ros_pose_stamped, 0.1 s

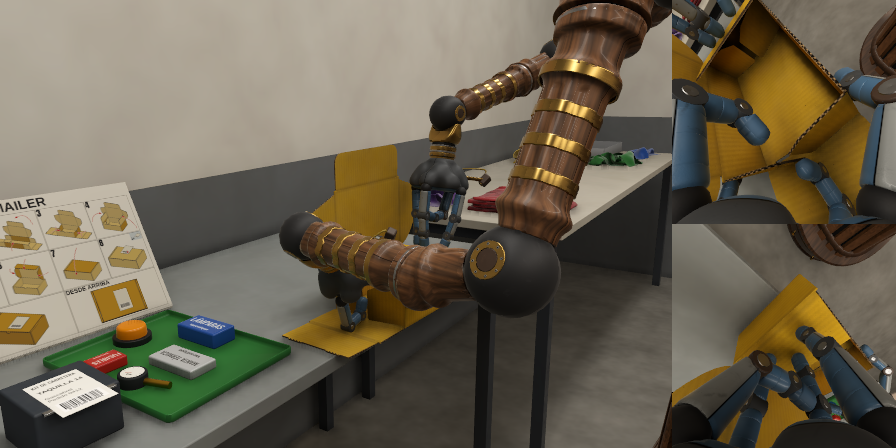R 520 -104 903, 0 22 -97, 2 97 22, 0, tips 0 33 123, 31 4 189, -1 30 189, -32 2 190. L 529 114 832, 0 -80 -60, -100 1 0, 172, tips 0 91 178, 34 0 132, 0 -101 178, -35 -1 132. Base. Camera -121 1105 1255, 59 -78 -23, -80 -60 -2
right_pose: {position: {x: 0.5198, y: -0.1044, z: 0.9028}, orientation: {x: 0.008, y: 0.994, z: 0.112, w: 0.000}}
right_gripper: {position: 0.0000}
right_thumb: {thumb_x: 0.0000, thumb_y: 0.0326, thumb_z: 0.1226}
right_index: {index_x: 0.0315, index_y: 0.0043, index_z: 0.1892}
right_middle: {middle_x: -0.0007, middle_y: 0.0302, middle_z: 0.1886}
right_ring: {ring_x: -0.0322, ring_y: 0.0019, ring_z: 0.1903}
left_pose: {position: {x: 0.5291, y: 0.1139, z: 0.8316}, orientation: {x: 0.629, y: -0.635, z: 0.317, w: 0.317}}
left_gripper: {position: 0.1723}
left_thumb: {thumb_x: 0.0000, thumb_y: 0.0910, thumb_z: 0.1778}
left_index: {index_x: 0.0341, index_y: 0.0001, index_z: 0.1318}
left_middle: {middle_x: -0.0002, middle_y: -0.1009, middle_z: 0.1781}
left_ring: {ring_x: -0.0347, ring_y: -0.0007, ring_z: 0.1321}
base: {forward: 0.0000, left: 0.0000, turn_left: 0.000}

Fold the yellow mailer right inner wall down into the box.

right_pose: {position: {x: 0.5221, y: -0.0908, z: 0.8851}, orientation: {x: 0.013, y: 0.999, z: 0.041, w: 0.003}}
right_thumb: {thumb_x: 0.0000, thumb_y: 0.0342, thumb_z: 0.1218}
right_index: {index_x: 0.0320, index_y: 0.0048, index_z: 0.1888}
right_middle: {middle_x: -0.0007, middle_y: 0.0322, middle_z: 0.1899}
right_ring: {ring_x: -0.0318, ring_y: 0.0032, ring_z: 0.1898}
left_pose: {position: {x: 0.5269, y: 0.1084, z: 0.8252}, orientation: {x: 0.614, y: -0.621, z: 0.342, w: 0.347}}
left_gripper: {position: 0.1550}
left_thumb: {thumb_x: 0.0000, thumb_y: 0.0845, thumb_z: 0.1779}
left_middle: {middle_x: 0.0084, middle_y: -0.0863, middle_z: 0.1807}
left_ring: {ring_x: -0.0347, ring_y: 0.0000, ring_z: 0.1317}
base: {forward: 0.0002, left: 0.0006, turn_left: -0.001}
